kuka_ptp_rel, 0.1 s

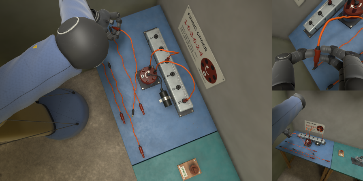R joints 103 4 -124 101 -69 -24 -28, 818 41 183, 52 -17 -83, -73 -60 -33, 11, tips 0 -18 158, 15 16 159, -15 15 159. Torso joints 901. Base. Camera 651 -466 1121, 9 15 -98, 88 -48 0

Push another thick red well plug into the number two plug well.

PTP_REL {A1 0.49, A2 0.62, A3 -1.46, A4 0.79, A5 1.20, A6 -2.61, A7 -3.14}
GRIP(0.0)
